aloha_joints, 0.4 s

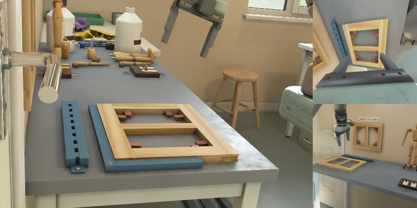R joints 66 36 89 120 -50 49 -43, 497 38 978, 29 8 -95, -96 2 -29, 92. Torso joints 457. Camera 799 856 1121, -27 -91 -32, -96 26 9
[1.160, 0.621, 1.553, 2.102, -0.871, 0.864, -0.743, 0.83, 0.457]

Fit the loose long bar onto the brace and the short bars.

[1.189, 0.595, 1.576, 2.088, -0.874, 0.876, -0.754, 0.83, 0.457]
